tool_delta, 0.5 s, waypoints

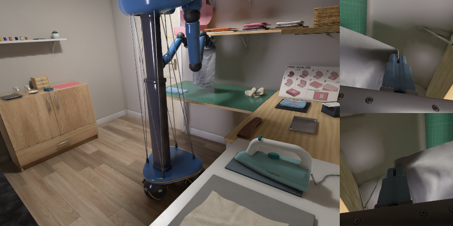R 400 113 1982, 57 47 67, -31 88 -36, 2. L 228 114 2129, 58 47 67, 30 -88 36, 2. Base. Camera 1380, -2 36 93, 100 6 0

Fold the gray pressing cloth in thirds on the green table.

R482496541514500499503 L521504542486500500502 B500500500
